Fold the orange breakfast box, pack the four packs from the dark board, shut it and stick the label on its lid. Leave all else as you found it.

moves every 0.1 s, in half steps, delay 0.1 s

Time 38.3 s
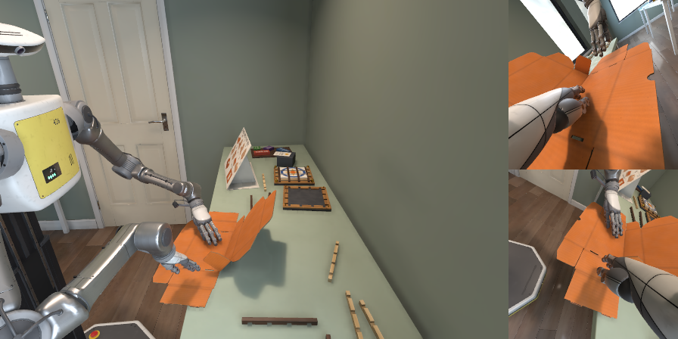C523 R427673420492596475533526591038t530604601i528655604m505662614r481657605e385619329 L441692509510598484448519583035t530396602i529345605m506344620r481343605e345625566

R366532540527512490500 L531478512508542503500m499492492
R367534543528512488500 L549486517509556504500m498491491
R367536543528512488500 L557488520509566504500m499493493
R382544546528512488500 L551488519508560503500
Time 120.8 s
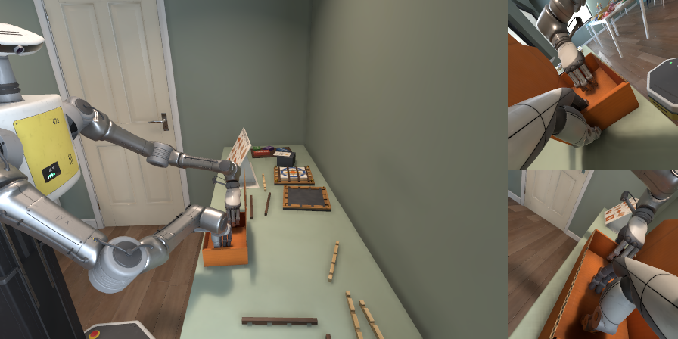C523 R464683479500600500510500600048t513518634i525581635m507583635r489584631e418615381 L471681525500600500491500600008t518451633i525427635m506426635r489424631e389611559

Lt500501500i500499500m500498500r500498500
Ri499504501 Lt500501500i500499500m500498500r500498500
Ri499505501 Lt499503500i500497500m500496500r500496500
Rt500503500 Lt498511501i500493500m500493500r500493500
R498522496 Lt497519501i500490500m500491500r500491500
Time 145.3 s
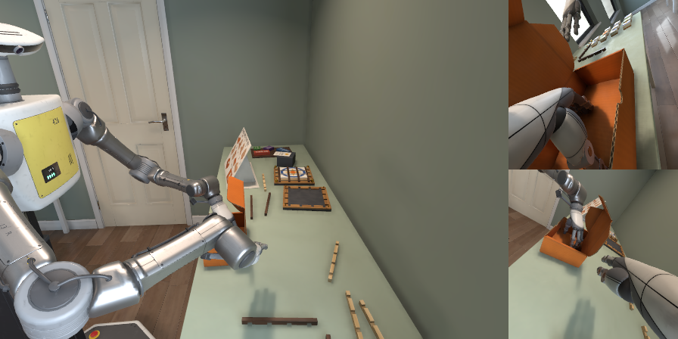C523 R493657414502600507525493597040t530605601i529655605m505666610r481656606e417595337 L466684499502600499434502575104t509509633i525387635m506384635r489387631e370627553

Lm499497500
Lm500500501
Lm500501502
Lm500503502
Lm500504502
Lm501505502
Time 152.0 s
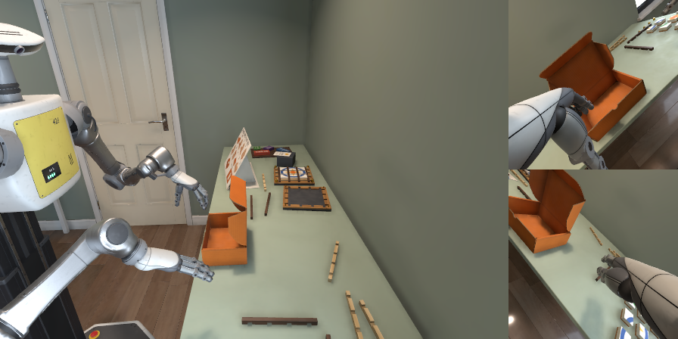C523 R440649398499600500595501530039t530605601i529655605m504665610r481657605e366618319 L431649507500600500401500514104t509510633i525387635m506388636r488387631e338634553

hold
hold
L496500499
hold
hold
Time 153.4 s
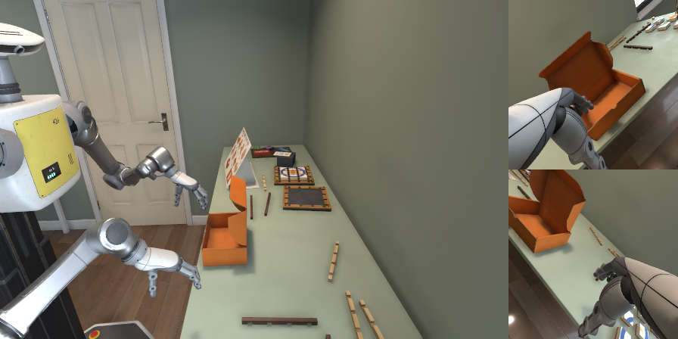C523 R440649398499600500595501530102t510499636i525617632m506618635r488620629e366618319 L431649507500600500401500514104t509510633i525387635m506388636r488387631e338634553

hold
hold
B500503500
B500508500
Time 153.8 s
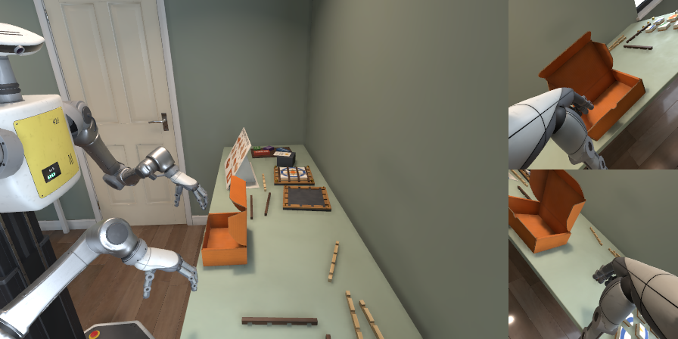C523 R440649398499600500595501530104t509490633i525613634m507613636r488614631e366618319 L431649507500600500401500514104t509510633i525387635m506388636r488387631e337634554

B501514500
B501520499
B501525499
B501530499
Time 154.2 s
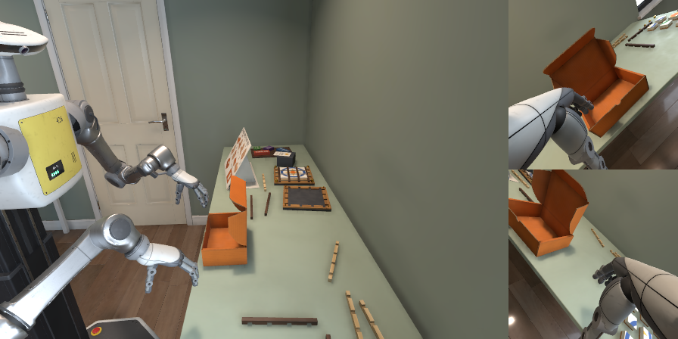C523 R439649405499600500595501530104t509490633i525613634m507613636r488614631e366618327 L431649515500600500401500514104t509510633i525387635m506388636r488387631e337634561

B502535500
R497498500 B502541499
B502546499
B502550499
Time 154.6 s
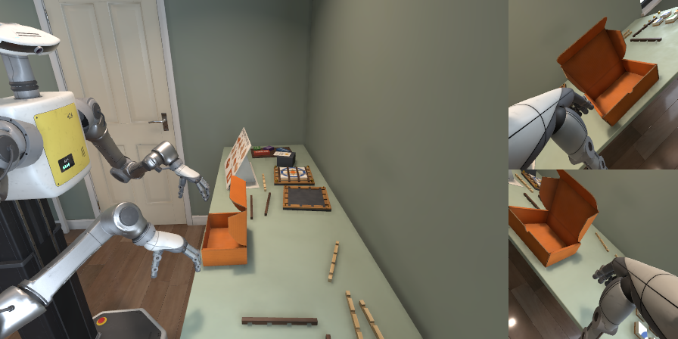C523 R439649421499600500595501530104t509490633i525613634m507613636r488614631e365618343 L430649530500600500401500515104t509510633i525387635m506388636r488387631e337634577

B503554499
B503558498
B503562498
B503565498
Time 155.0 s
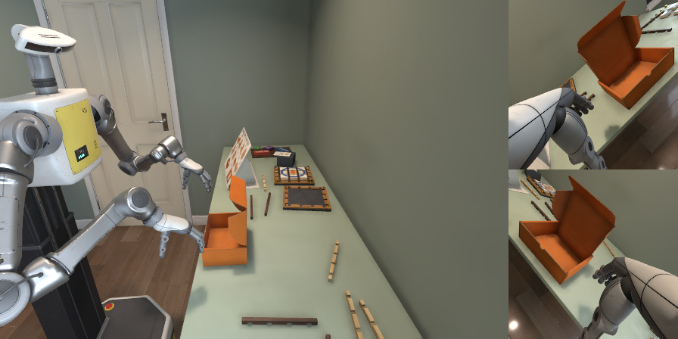C523 R438649444499600500596501530104t509490633i525613634m507613636r488614631e364618366 L430649553500600500401500515104t509510633i525387635m506388636r488387631e337634600

B503569498
B503571498
B503573499
B503575498
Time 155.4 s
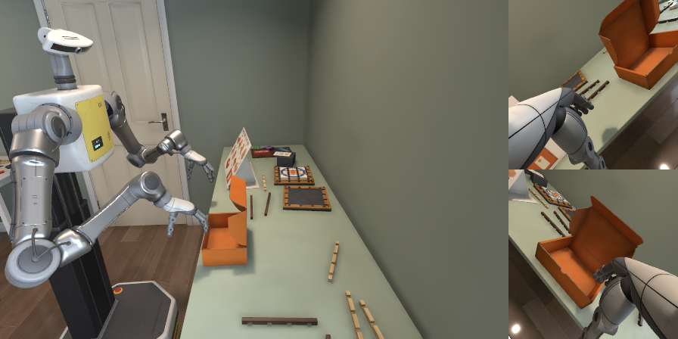C523 R437649469499600500596501529104t509490633i525613634m507613636r488614631e363618387 L429649578500600500401500515104t509510633i525387635m506388636r488387631e337634622

B504577498
B504579498
B504578498
B503580498
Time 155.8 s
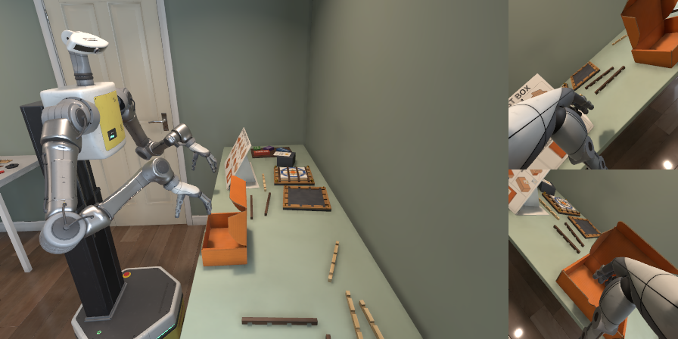C523 R436649500499600500596501529104t509490633i525613634m507613636r488614631e361618418 L429649609500600500401500516104t509510633i525387635m506388636r488387631e337634653

B503579498
B503579498
B504577498
B504576498
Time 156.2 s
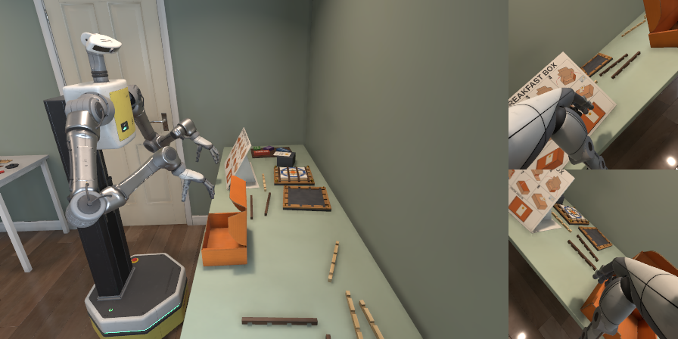C523 R435649532499600500596501528104t509490633i525613634m507613636r488614631e360618451 L429649641500600500401500517104t509510633i525387635m506388636r488387631e337634686

B504574498
B503572498
B503570499
B503568499
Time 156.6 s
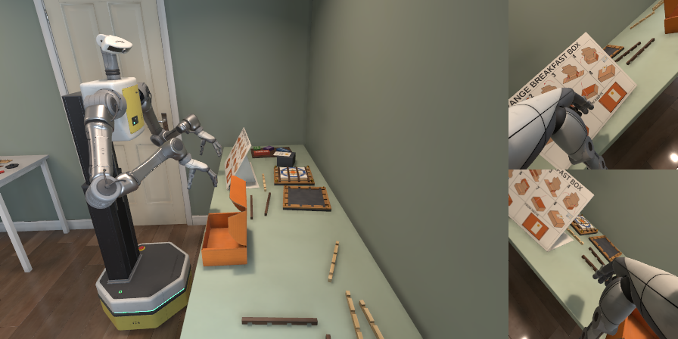C523 R435649565499600500596501527104t509490633i525613634m507613636r488614631e359618488 L429649674500600500401500517104t509510633i525387635m506388636r488387631e337634723

B503564498
B503560498
L498498499 B502556499
B502552499
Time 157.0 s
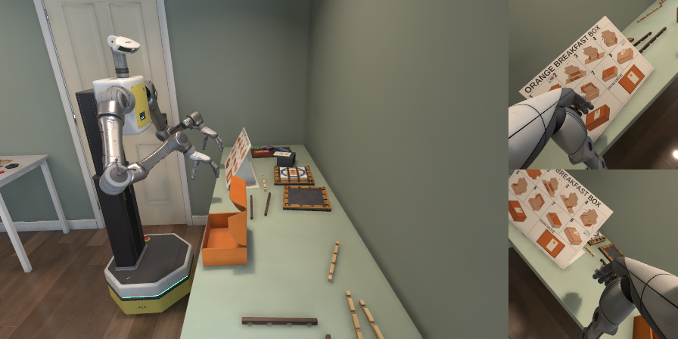C523 R434649587499600500596501527104t509490633i525613634m507613636r488614631e358618508 L429649697500600500402500518104t509510633i525387635m506388636r488387631e337634743

B502548499
B502543499
B502538499
B502534499
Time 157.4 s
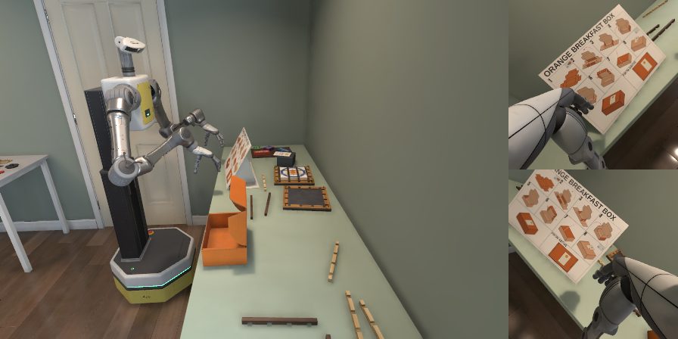C523 R434649606499600500596501527104t509490633i525613634m507613636r488614631e358618527 L429649716500600500402500518104t509510633i525387635m506388636r488387631e337634763

B502528499
B501522499
B500516499
B500511500
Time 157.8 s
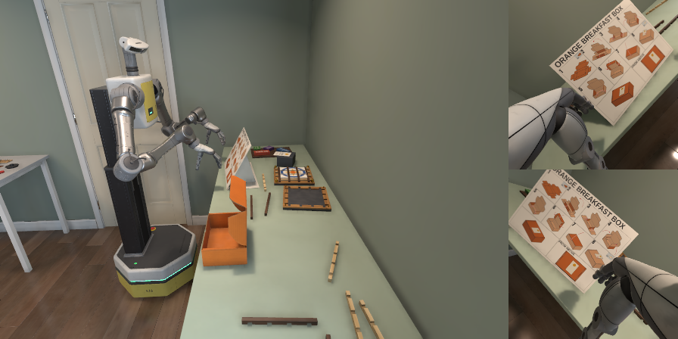C523 R434649617499600500596501527104t509490633i525613634m507613636r488614631e357618541 L429649727500600500402500518104t509510633i525387635m506388636r488387631e338634776

B500506500
hold
hold
hold
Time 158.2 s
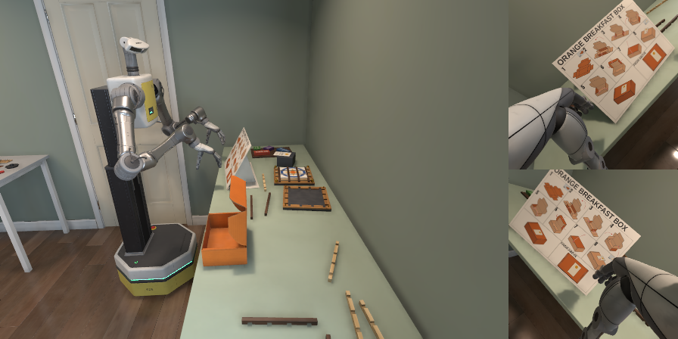C523 R434649618499600500596501527104t509490633i525613634m507613636r488614631e357618543 L429649728500600500402500518104t509510633i525387635m506388636r488387631e338634778

hold
hold
L511492523500496497500t500499501i500503501r500501500
L524486546499490494500t501495501i500507501m500504500r500504500
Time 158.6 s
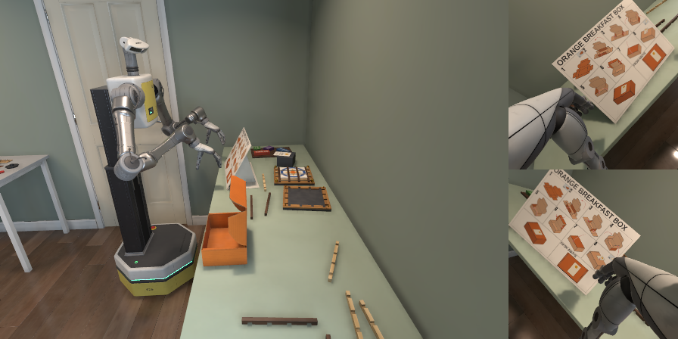C523 R434649618499600500596501527104t509490633i525613634m507613636r488614631e357618542 L430649729500600500402500517104t509510633i525388635m506388636r489387631e338634778

L542478572499482492500t501492501i500510501m500507500r500508500
L555472585500480490500t502490501i500510500m500510500r500510500
L570472589501478488500i500509500m500510500r500510500
L581474582501480488500i500503500m500505500r500505500
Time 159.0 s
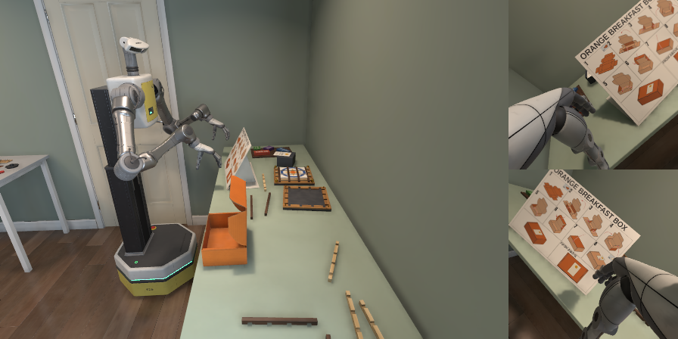C523 R434649618499600500596501527104t509490633i525613634m507613636r488614631e357618542 L441644745506600500400506504083t510499636i525401636m506398635r489398631e341631783

L588478572500482490500t500501499i500502500m500505500r500504500
L593480566501484491500t499504500i500504500
L595482560501484491500t499487501i499512499m500508499r500502500
L597482557501484491500t500499499i500500499m500501500
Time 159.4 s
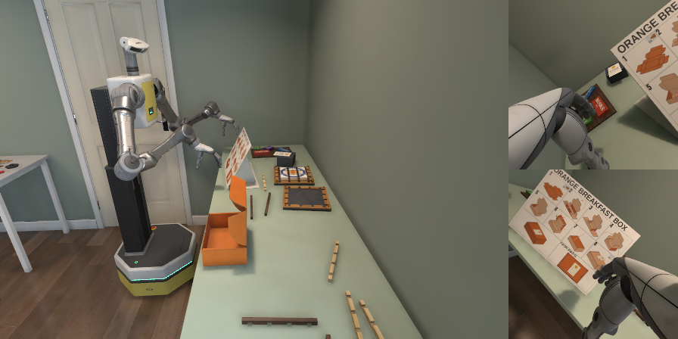C523 R434649618499600500596501527104t509490633i525613634m507613636r488614631e357618542 L461640759512599500401512492075t510498636i524408636m506405635r489402631e353628784

L597482554503484492500t500499498i500496500
L592482550503486492500t499505499i500496501m500499501
L573486542502488494500t499487501i500509501m500505500
L552490530502492494500t500501500i500499500m500499500
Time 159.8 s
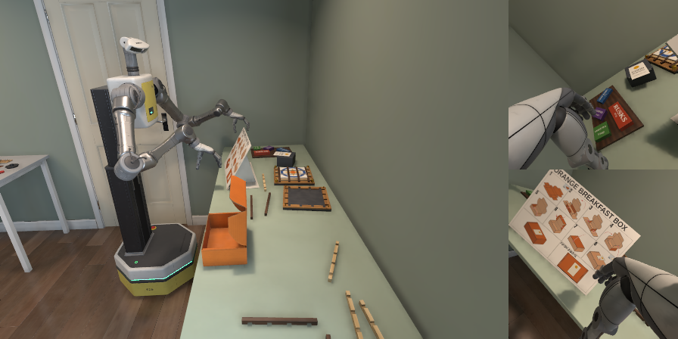C523 R434649618499600500596501527104t509490633i525613634m507613636r488614631e357618542 L478638769515599502403515484075t511497635i524405636m506405636r489403631e364625783

L527494517t500502499
hold
Lt500501499
L497498498t500495500i500504500m500502500
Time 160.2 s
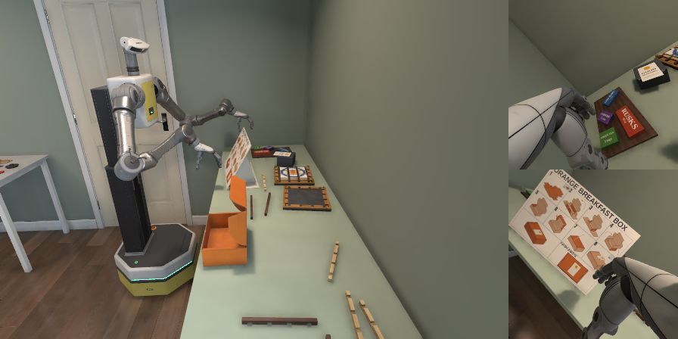C523 R434649618499600500596501527104t509490633i525613634m507613636r488614631e357618542 L483637772517599503403517481076t511496634i525404636m506404636r489403631e370623782

Lt501481500i500511500m500506500
Lt500500499i500499500m501500500
L498498499
L498496499t498510500
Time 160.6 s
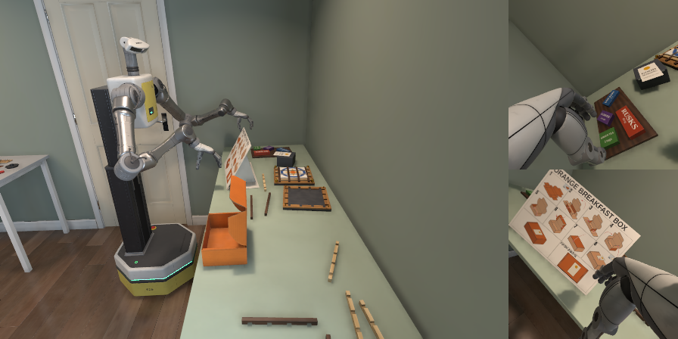C523 R434649618499600500596501527104t509490633i525613634m507613636r488614631e357618542 L483637772517598503403517481069t512491634i525406636m507405636r489403631e369624782

Lt499504500
Lt500501500
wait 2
L521516512498504506500t501497500i500502500m500503500r500504500
L548536526499510512500t500495501i500501500m500501500
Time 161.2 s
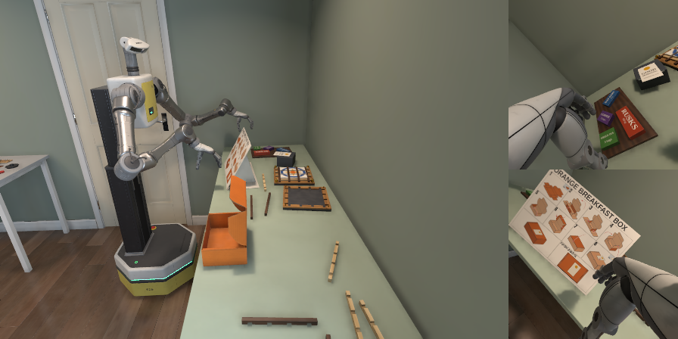C523 R434649618499600500596501527104t509490633i525613634m507613636r488614631e357618542 L484637772517599503403517481074t511495634i525404636m507404636r489403631e371623782

L577558540497518518500t501484500i500508500m499505499
L590576546498520520500t500499500i500502500m500501500
L576588542497518518500t500494500i500504500m500503500
L551594529497512510500t499507500i500497500m500499501
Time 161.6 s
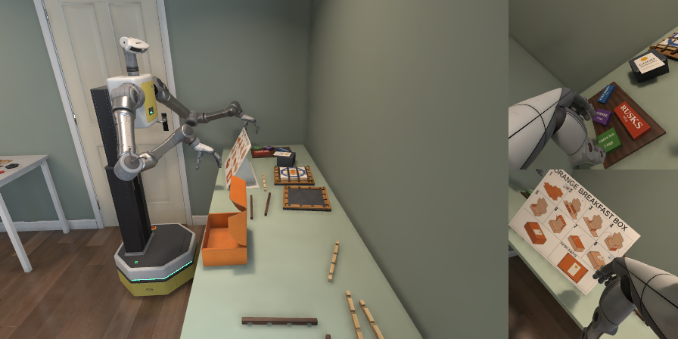C523 R434649618499600500596501527104t509490633i525613634m507613636r488614631e357618542 L497648779505600501400505491060t513484634i525409636m506408635r489406631e383616782

L522586513500506503500m500499500
L505568503
L496540499501500498500
L497514498
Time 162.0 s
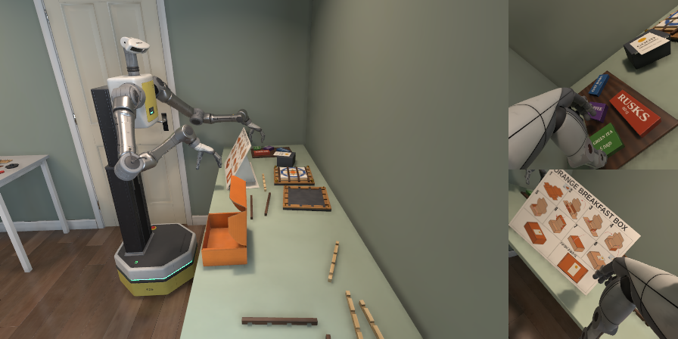C523 R434649618499600500596501527104t509490633i525613634m507613636r488614631e357618542 L504666783499600500400499497068t512491634i525407636m507407635r489406631e391613777

hold
hold
L496516499
L491532499
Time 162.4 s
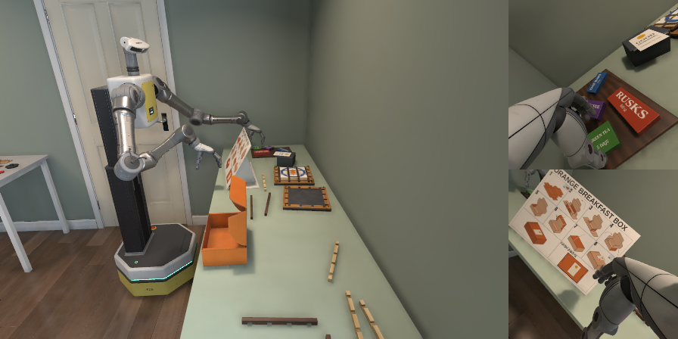C523 R434649618499600500596501527104t509490633i525613634m507613636r488614631e357618542 L504668782500600500400500497068t512491634i525407636m507407635r489406631e391614776

L491540499
L496538499
L498536499
L498530499
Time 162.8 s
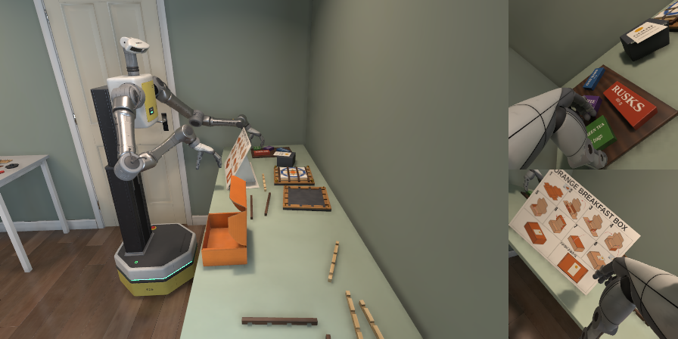C523 R434649618499600500596501527104t509490633i525613634m507613636r488614631e357618542 L503676782500600500400500497068t512491634i525407636m507407635r489406631e391616773

L497516500
L497504500
hold
hold
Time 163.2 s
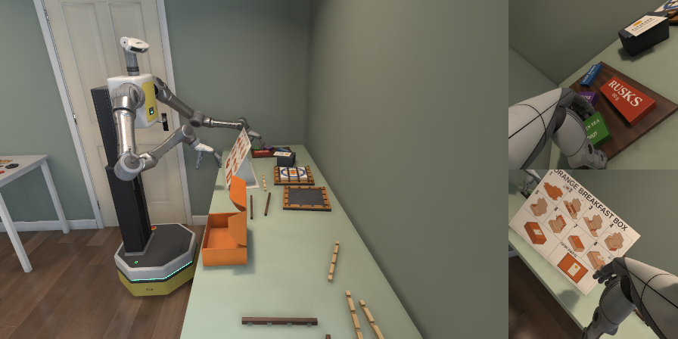C523 R434649618499600500596501527104t509490633i525613634m507613636r488614631e357618542 L503680782500600500400500497068t512491634i525407636m507407635r489406631e391616773

L498498499t500499500m500502500r500502500
Lt501496500i500504500m500505500r500505500
Lm500505500r500505500
Lt501496500i500504500m500505500r500505500
Lt501496500i500504500m500505500r500505500
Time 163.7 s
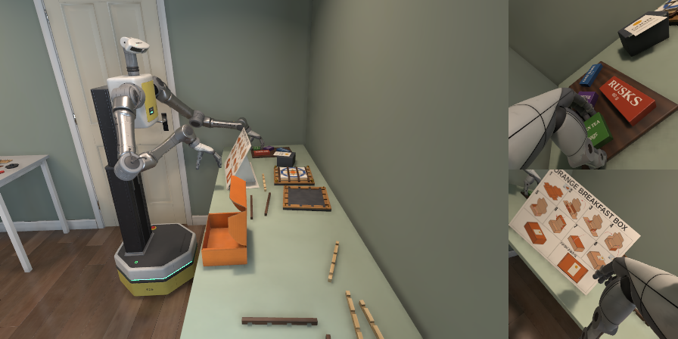C523 R434649618499600500596501527104t509490633i525613634m507613636r488614631e357618542 L503680782500600500400500497062t512488634i525410636m507411635r489411631e391616772

Lt501496500i500505500m500505500r500505500
Lt501496500i500504500m500505500r500505500
Lt500501500i500505500m500502500r500505500
Li500505500m500499500r500499500
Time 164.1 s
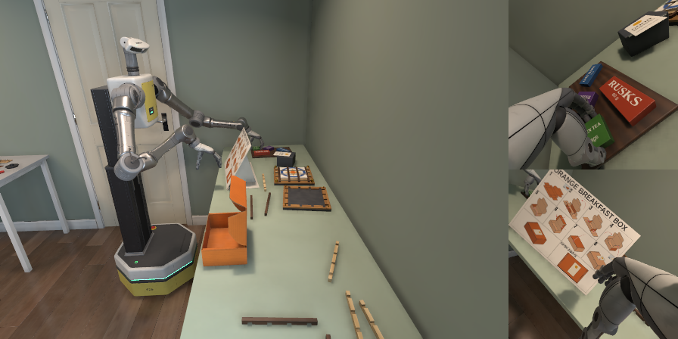C523 R434649618499600500596501527104t509490633i525613634m507613636r488614631e357618542 L503680782500600500400500497053t513485634i524415636m507416636r489417631e391616772

Li500506500m500499500r500499500
Lt500498500i500501500m500501500r500501500
Lt501492499i500502499m500503499r500501500
Lt501487499i500505499m500504499r500501500
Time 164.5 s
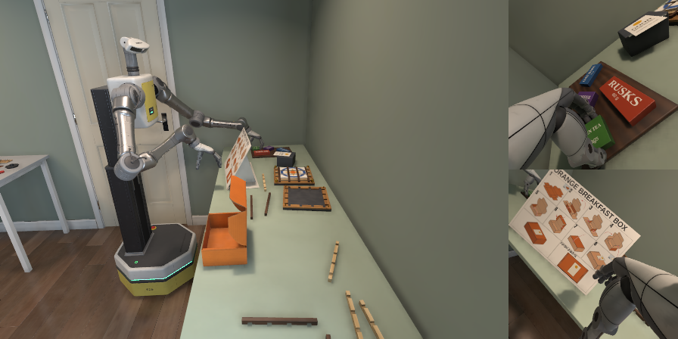C523 R434649618499600500596501527104t509490633i525613634m507613636r488614631e357618542 L503680782500600500400500497054t512487634i525419636m507416636r489417631e391616772

Lt501486498i500508498m500504499r500502500
Lt501487499
Lt501487499i499509499m500505500
Lt501487498m500505499r500503499
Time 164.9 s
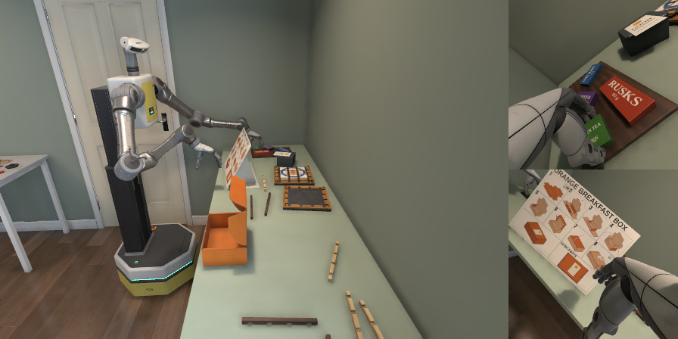C523 R434649618499600500596501527104t509490633i525613634m507613636r488614631e357618542 L503680782500600500400500497050t513484634i525419635m507418635r489417631e391616772

Lt501486498
L497494500t501486498
L497474500t501486499
L497450500t501486499r500501500
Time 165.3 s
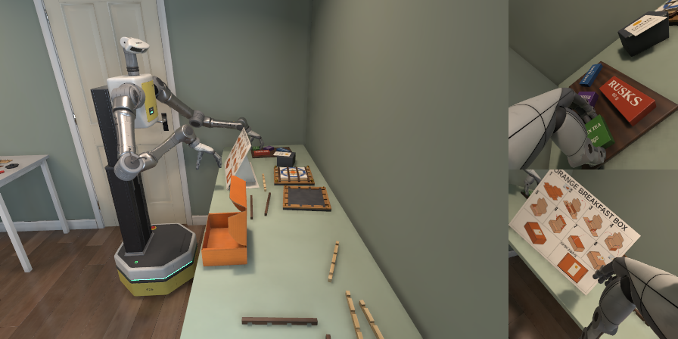C523 R434649618499600500596501527104t509490633i525613634m507613636r488614631e357618542 L503680782500600500400500497050t513485634i525419636m507419635r489418631e391616773

L498424499t501486499
L497410498t501485498m500503499
L492404494500502500500t501485498
L481408489t501486498
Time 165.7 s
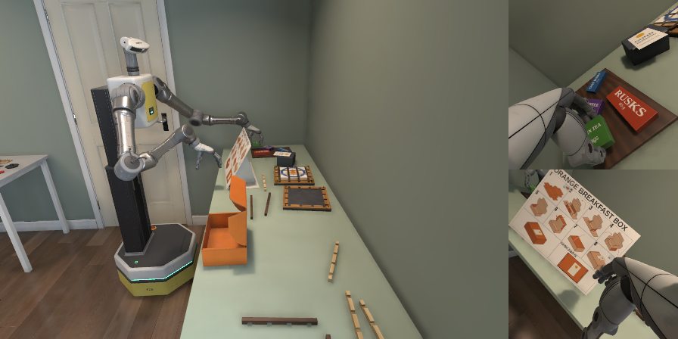C523 R434649618499600500596501527104t509490633i525613634m507613636r488614631e357618542 L503667782500600500400500497050t513485634i525419636m507419635r489418631e389614777

L455428473500504500500t501486498r500502500
L428448456499504502500t501486498e445514532
L402470441499506502500t500486499e426528528
L389482431499508502500t500486499
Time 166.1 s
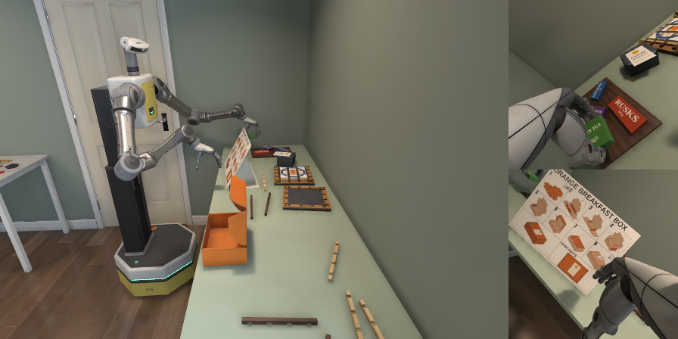C523 R434649618499600500596501527104t509490633i525613634m507613636r488614631e357618542 L492651776500600501400500499050t513485634i525419636m507418635r489418631e378616785

L382492428499508502500t500486499
L381494426499508502500t500486498
L381496423499508502500t500486498
L385496421498510503500t500486498
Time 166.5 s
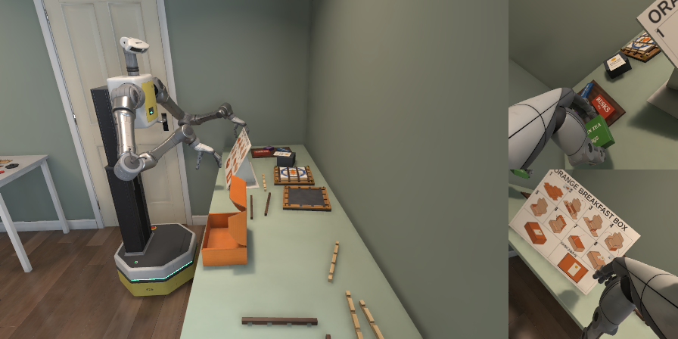C523 R434649618499600500596501527104t509490633i525613634m507613636r488614631e357618542 L471649763501600501400501504050t513485634i525419636m507418635r489418631e364622787

L388496416498510503500t500486498
L394498410499512502500t500486498
L403502405499512502500t500486498
L415504405499512502500t500486498
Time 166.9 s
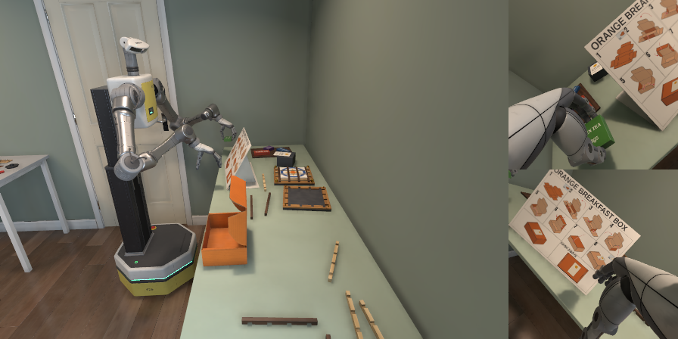C523 R434649618499600500596501527104t509490633i525613634m507613636r488614631e357618542 L449648747501600501401501511050t513485634i525419636m507418635r489418631e349628785

L433504421498510503500t500486499
L453502442499510502500t500486499
L476500468499506502500t500486499
L489500487t500486498
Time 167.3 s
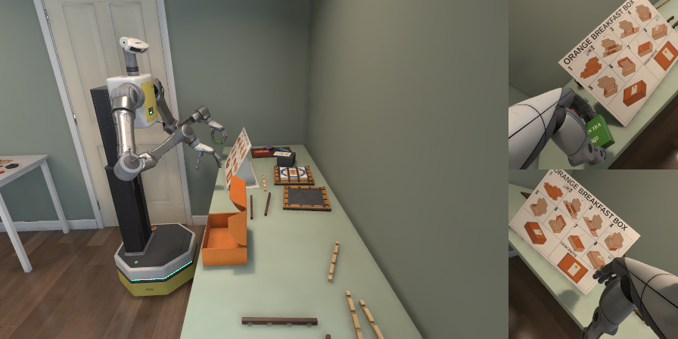C523 R434649618499600500596501527104t509490633i525613634m507613636r488614631e357618542 L435648731501600500402501518050t513485634i525419636m507418635r489418631e342633780

Lt500486498
Lt500486498
Lt500486498
Lt500486498
Lt500486498 B500499500
Lt500486498 B499494500
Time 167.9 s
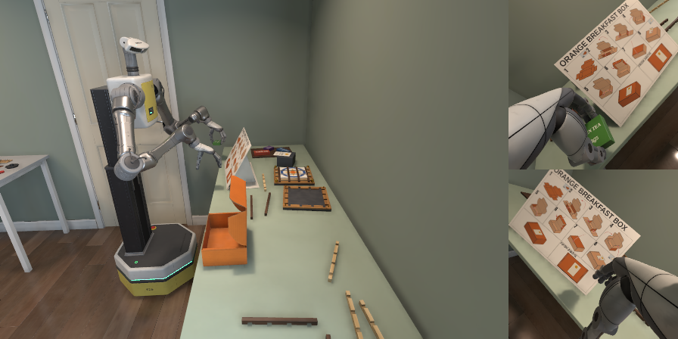C523 R434649618499600500596501527104t509490633i525613634m507613636r488614631e357618542 L434649729500600500402500519050t513485634i525419636m507418635r489418631e342633779

Lt500486498 B499487500
Lt500486498 B498480500
Lt500486499 B497474500
Lt500486499m500503500 B496467500
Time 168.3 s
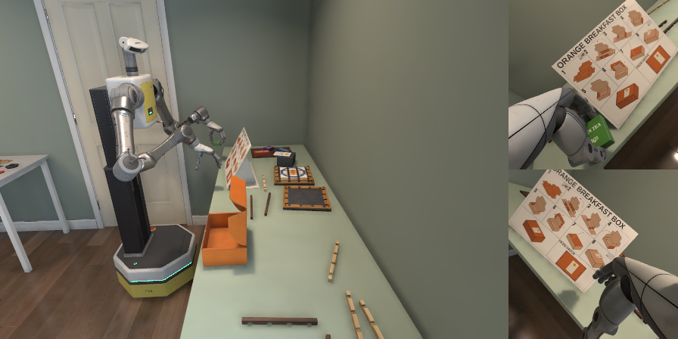C523 R434649614499600499596501527104t509490633i525613634m507613636r488614631e357618538 L434649726500600500402500519050t513485634i525419636m507418635r489418631e342633775

Lt500486498 B496461500
Lt500486498 B495455500
Lt500486498 B495449500
Lt500486498m500504499 B494444500
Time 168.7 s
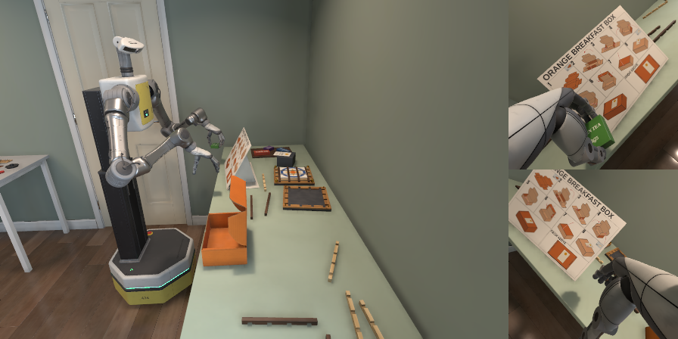C523 R432649596499600500596501527104t509490633i525613634m507613636r488614631e356618517 L432649707500600500402500519050t513485634i525419636m507418635r489418631e340633754

Lt500486498 B494440499
Lt500486498 B493436499
Lt500486498 B493432500
Lt500486498 B492429500
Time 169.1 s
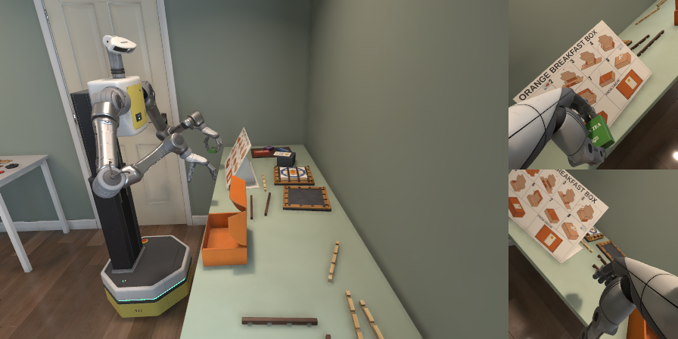C523 R431649570499600500596501526104t509490633i525613634m507613636r488614631e354618491 L431649682500600500402500519050t513485634i525419636m507418635r489418631e339633728

Lt500486498 B492426500
Lt500486498 B492425500
Lt500486498 B492423500
Lt500486498 B492423499
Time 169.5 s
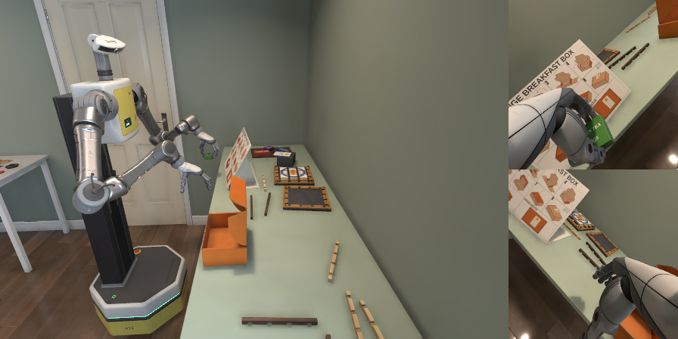C523 R429649544499600500596501526104t509490633i525613634m507613636r488614631e352618468 L429649655500600500402500519050t513485634i525419636m507418635r489418631e337633705

Lt500486498 B492423499
Lt500486498 B492424500
Lt500486498 B492425500
Lt500486498 B492427500
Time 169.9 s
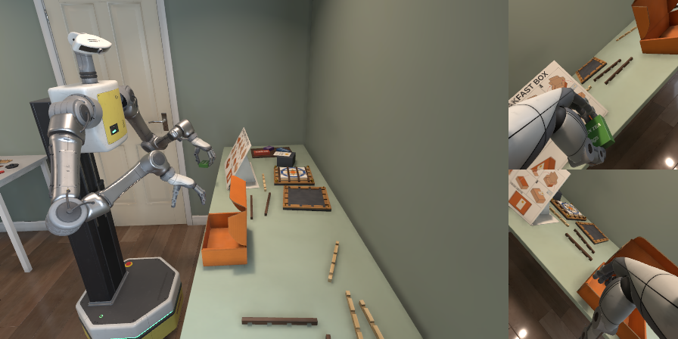C523 R427649508499600500596501526104t509490633i525613634m507613636r488614631e350618429 L427649619500600500402500519050t513485634i525419636m507418635r489418631e335633665

Lt500486498 B492430500
Lt500486498 B492433500
Lt500486498 B493437499
Lt500486498 B494441499
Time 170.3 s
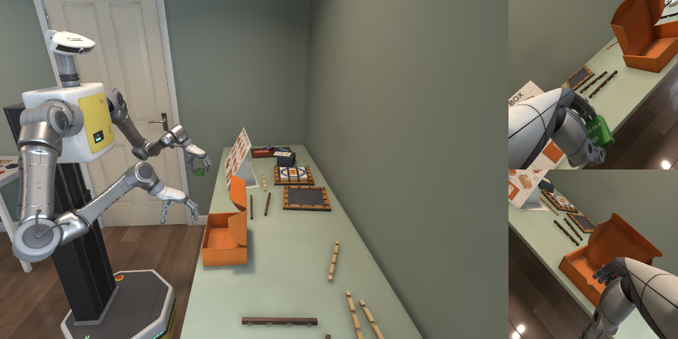C523 R424649479499600500596501526104t509490633i525613634m507613636r488614631e347618401 L425648590500600500402500519050t513485634i525419636m507418635r489418631e333633637

Lt500486498 B494445500
Lt500486498 B495450500
Lt500486498 B495456500
Lt500486498 B496462500
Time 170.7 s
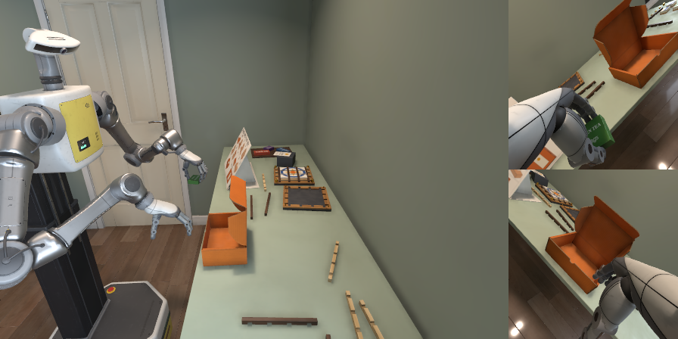C523 R423649459499600500597501526104t509490633i525613634m507613636r488614631e346618384 L424649570500600500402500519050t513485634i525419636m507418635r489418631e332633621

Lt500486498 B497469500
Lt500486499 B498475500
Lt500486499 B498482500
Lt500486498 B499489500
